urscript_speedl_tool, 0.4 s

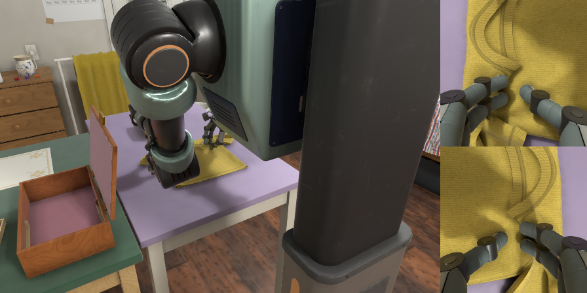R -53 539 1066, -41 91 9, -44 -28 85, 13, tips 0 -15 145, 12 15 147, -12 15 147. L -193 539 990, 21 89 40, 44 28 -85, 13, tips 0 16 146, 12 -14 146, -12 -14 146. Base. Camera 563, -1 46 89, 100 3 0

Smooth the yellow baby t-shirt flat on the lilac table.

speedl(in_tool([-0.002, 0.041, 0.009, -0.12, -0.02, -0.05]), a=5) # right
rq_move(228) # right
set_thumb([0.000, 0.000, 0.000]) # right
set_index([0.000, 0.000, 0.000]) # right
set_middle([0.000, 0.000, 0.000]) # right
speedl(in_tool([-0.004, -0.041, 0.010, 0.12, -0.01, 0.05]), a=5) # left
rq_move(229) # left
set_thumb([0.000, 0.000, 0.000]) # left
set_index([0.000, 0.000, 0.000]) # left
set_middle([0.000, 0.000, 0.000]) # left
set_base([0.000, 0.000, 0.000])
